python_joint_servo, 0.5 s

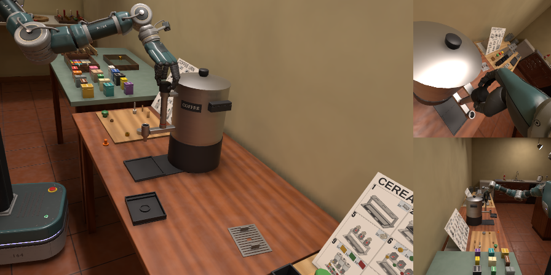R joints 47 49 -27 79 25 -88 55, 626 -469 328, 1 0 -100, 62 -79 1, 38, tips 14 21 124, 24 73 125, 6 74 125, -10 43 56, -22 41 51. Torso joints 809. Base. Camera 448 -1479 656, 29 85 -45, 96 -27 12
arm.servo_j([0.826, 0.864, -0.463, 1.372, 0.436, -1.541, 0.965])
arm.gripper.move(0.038)
arm.move_thumb(0.014, 0.021, 0.124)
arm.move_index(0.024, 0.073, 0.125)
arm.move_middle(0.006, 0.074, 0.125)
arm.move_ring(-0.010, 0.043, 0.056)
arm.move_little(-0.022, 0.041, 0.051)
torso.move(0.809)
base.move(0.000, 0.000, 0.000)

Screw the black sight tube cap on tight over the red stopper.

arm.servo_j([0.896, 0.786, -0.490, 1.281, 0.343, -1.612, 1.061])
arm.gripper.move(0.046)
arm.move_thumb(0.015, 0.016, 0.124)
arm.move_index(0.024, 0.076, 0.125)
arm.move_middle(0.006, 0.078, 0.125)
arm.move_ring(-0.010, 0.041, 0.063)
arm.move_little(-0.022, 0.040, 0.056)
